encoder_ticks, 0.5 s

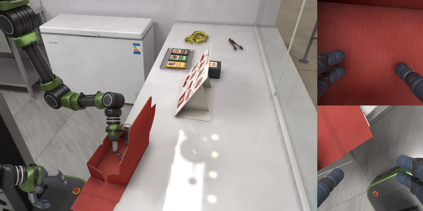R joints 31 -17 129 60 -95 100, 408 -253 873, 34 19 -92, -44 -83 -33, 67, tips 0 -43 146, 12 42 147, -12 41 146. L joints -13 11 97 36 -88 96, 568 53 822, 28 1 -96, -11 -99 -4, 65, tips 0 41 146, 12 -41 146, -12 -40 147. Torso joints 586. Base. Camera 905 -690 1661, -19 78 -60, 98 22 -1
2399,1859,3519,2730,970,3191,67,0,-43,146,12,42,147,-12,41,146,1902,2172,3155,2456,1042,3138,65,0,41,146,12,-41,146,-12,-40,147,586,0,0,2048

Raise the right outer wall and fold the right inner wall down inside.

2473,1835,3361,2817,1010,3043,56,0,-35,145,12,36,147,-12,36,146,1900,2171,3139,2450,1053,3131,73,0,47,147,12,-41,146,-12,-44,148,585,0,0,2048
